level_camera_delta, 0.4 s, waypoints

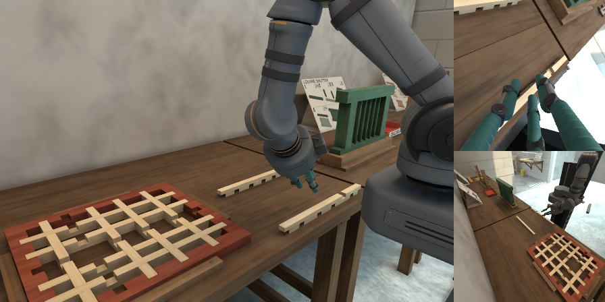R 209 308 713, 44 67 60, 40 -74 54, 31. Base. Camera 397, 0 31 95, 100 -1 0

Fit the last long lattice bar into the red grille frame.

R554519514500523500500
